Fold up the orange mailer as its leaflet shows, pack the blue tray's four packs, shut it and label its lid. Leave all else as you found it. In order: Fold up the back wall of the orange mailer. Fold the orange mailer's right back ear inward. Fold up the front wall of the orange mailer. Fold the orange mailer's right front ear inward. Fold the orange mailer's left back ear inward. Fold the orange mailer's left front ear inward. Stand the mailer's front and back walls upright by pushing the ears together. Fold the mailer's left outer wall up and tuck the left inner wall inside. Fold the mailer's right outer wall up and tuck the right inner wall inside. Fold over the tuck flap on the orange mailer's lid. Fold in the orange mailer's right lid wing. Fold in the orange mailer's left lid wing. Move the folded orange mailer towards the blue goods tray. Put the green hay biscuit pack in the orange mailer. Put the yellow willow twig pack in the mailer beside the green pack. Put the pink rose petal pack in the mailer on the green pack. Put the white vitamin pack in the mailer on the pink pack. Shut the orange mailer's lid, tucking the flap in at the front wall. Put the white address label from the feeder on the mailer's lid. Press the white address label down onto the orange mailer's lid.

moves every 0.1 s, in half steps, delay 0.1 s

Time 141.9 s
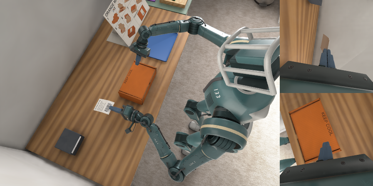C566 R481763414476589461415500553000e567721451 L446747339408511537490401504000e534766256

L573474595500502500500e502528585
L573476595e505524590
L574480596e509522595
L576484597e515518597
L573490595e520512594
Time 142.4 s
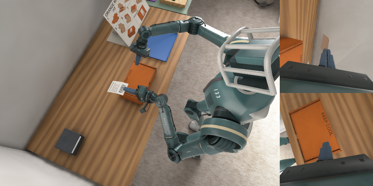C566 R481764413476589461415500553000e567721451 L466741365408511538490401504000e535773279

L576498595500502497500e526508591
L575510592e533506581
L575526586e538504570
L567556569499500499500e543510542
L552580547498500496500e543514513
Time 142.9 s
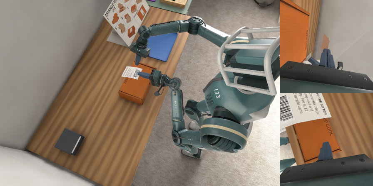C566 R481763413476589461415500553000e567721451 L486744389408512538488401504000e543775302

L533590521497500492500e535514492
L520586502495500487500e525512483
L511568494
L510550496498502496500
L507528496
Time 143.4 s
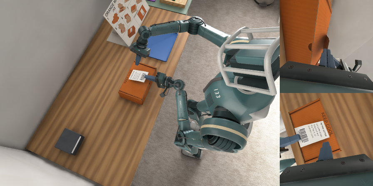C566 R481764413476589461415500553000e567721451 L493765392409519537482402507000e551778301

hold
L500500500
hold
hold
hold
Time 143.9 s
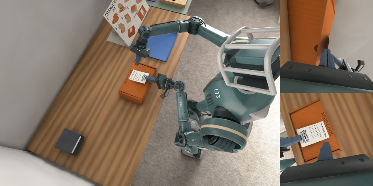C566 R481764413476589461415500553000e567721451 L493767392410520538481402507000e552779300

R490508476
R482516452
R479522438
R480520445
R485522464
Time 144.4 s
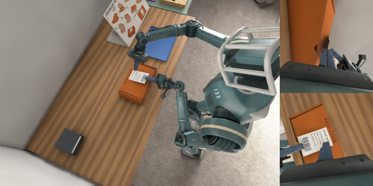C566 R477767404476589461415500553000e563723447 L493767392410520538481402507000e552779300

R493526482e493506490
R497528492
R497524494
R500516497
hold
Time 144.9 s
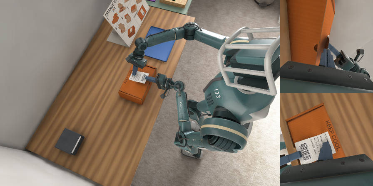C566 R476772400475589461415500553000e561725444 L493767392410520538481402507000e552779300

hold
L500500500500500500511
hold
hold
hold
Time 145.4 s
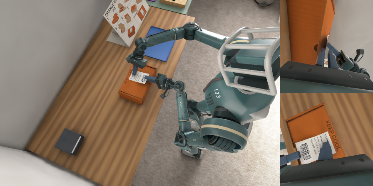C566 R476772400475589461415500553000e561725444 L493767392410520538481402507011e552779300

L510500496500500500504
L532496487
L552490478500500500510e519508483
L564480470e509506479
R499508499 L555482475e498502482
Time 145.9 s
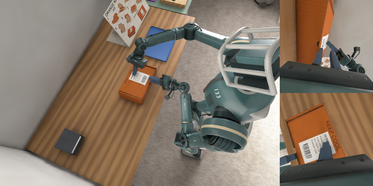C566 R476772400475589461415500553000e561725444 L501765389410520538482402507025e555780298

R499496499 L529492487e496500493
R508486494500500500500
R528480488
R539490485
R541508484
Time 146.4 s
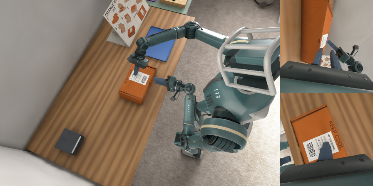C566 R479769398475589461415500553000e562724446 L507763386410520538482402507025e555781295

R529520487
R513524495
R501518499
R499512501
R499506501
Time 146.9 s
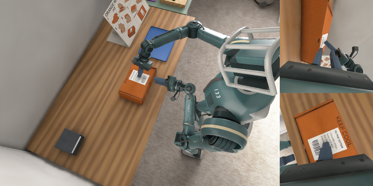C566 R484772396475589461416499553000e566726449 L507763386410520538482402507025e555780295

R499494501
R508486497
R528480488e513486515 L500498500
R541490484 L500498500
R539508482
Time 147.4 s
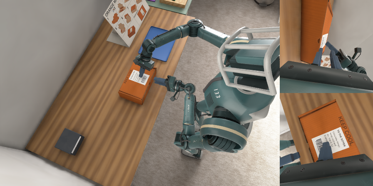C566 R489769394475589461415499553000e569724451 L507763386410520538482402507025e555780295

R528522488
R514524494
R503518500
hold
hold
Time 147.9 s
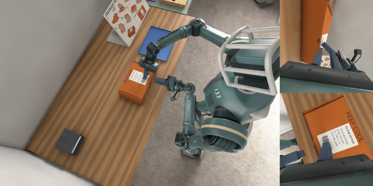C566 R492772392474589461416499554000e571726453 L507763386410520538482402507025e555780295

hold
hold
R499494499 L493490490500500500505
R500474500500500497510 L488478480500500500510
R502456507 L487474473
R507450518500500500520 L490474473500500500506
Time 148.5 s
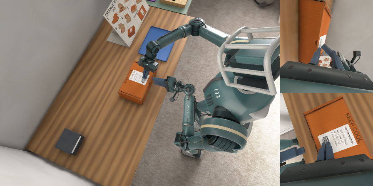C566 R492769393476589461416500554007e571726453 L506760384410520538482402507035e554780294

R515452534 L488474475
R522454549500500500518 L487474476500500500504
R530456562 L485474475e483498489
R533458567500500500519e546476533 L487474473500498500506e483498489
R531458569e544472529 L488474475
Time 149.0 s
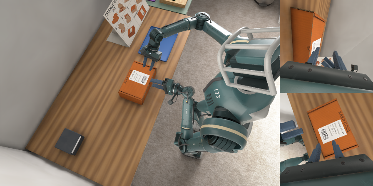C566 R499756406475589461416500554045e579719460 L502753376410520538481402507051e551780290

R530460564 L490476476
R519476541 L493484485
hold
hold
hold
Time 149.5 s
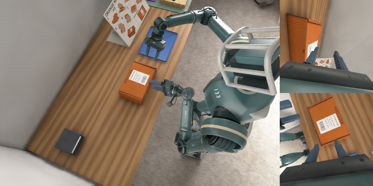C566 R503750415475589461416500554050e585716463 L501749373409520537481402507051e549779289

hold
hold
hold
hold
hold
